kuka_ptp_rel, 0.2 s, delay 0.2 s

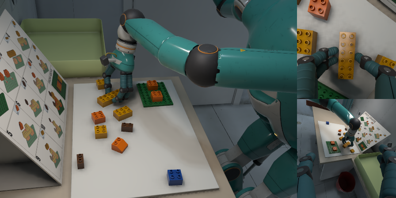R joints -5 60 87 121 -43 88 -145, 291 -392 303, 57 73 -38, 81 -40 42, 126, tips 0 -75 146, 12 74 147, -12 74 147. L joints 118 8 -73 59 -112 93 12, 558 -137 28, 27 14 -95, 44 -90 0, 33, tips 0 25 145, 12 -24 146, -12 -26 146. Torso joints 356. Base. Camera 695 657 586, -25 -78 -58, -96 26 6

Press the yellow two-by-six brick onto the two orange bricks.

L: GRIP(27.5)
L: SET_thumb({thumb_x 0.0, thumb_y -5.5, thumb_z -0.3})
L: SET_index({index_x 0.0, index_y 5.4, index_z -0.3})
L: SET_middle({middle_x 0.0, middle_y 5.0, middle_z -0.8})
